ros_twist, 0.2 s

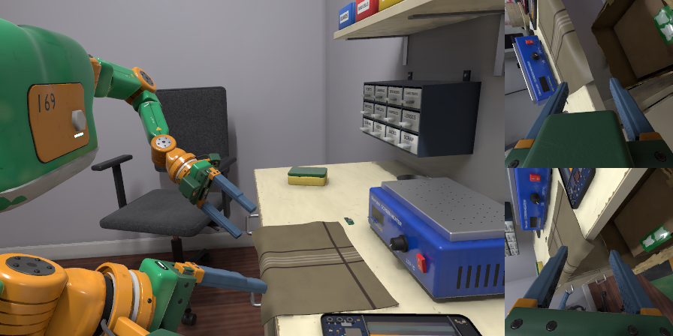R 348 -117 754, 68 51 -53, -42 -32 -85, 60. L 347 151 754, 69 -49 -53, -43 31 -85, 60. Camera 362 -443 1017, 2 96 -26, 100 -3 -6

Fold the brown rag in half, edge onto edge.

right_twist: {linear: {x: 0.030, y: 0.044, z: -0.039}, angular: {x: 0.11, y: -0.15, z: 0.00}}
right_gripper: {position: 0.061}
left_twist: {linear: {x: 0.021, y: -0.040, z: -0.038}, angular: {x: -0.11, y: -0.16, z: -0.02}}
left_gripper: {position: 0.060}
